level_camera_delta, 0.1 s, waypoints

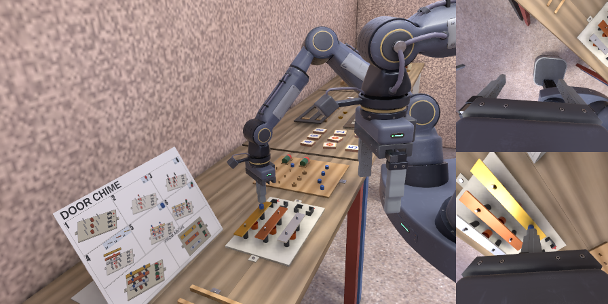R 55 578 1006, 0 100 0, -41 0 91, 0. L 216 293 523, 0 100 0, 1 0 100, 110. Base. Camera 651, -3 38 93, 100 9 0

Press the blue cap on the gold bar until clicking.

R533483522500500500529 L502499500500500500500 B500500500
